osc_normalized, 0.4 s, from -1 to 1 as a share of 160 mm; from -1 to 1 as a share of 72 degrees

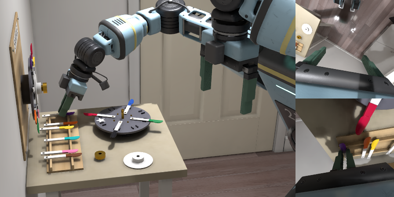R 570 -579 31, 43 -14 -89, 29 96 -1, 11. L 475 53 322, 0 0 -100, 0 100 0, 110. Base. Camera 1056 701 735, -47 -76 -44, -85 53 0

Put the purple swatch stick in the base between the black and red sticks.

[-0.141, 0.097, 0.144, 0.002, 0.008, 0.042, 0.86, 0.000, 0.000, 0.000, 0.000, 0.000, 0.000, -1.00, 0.000, 0.000, 0.000]
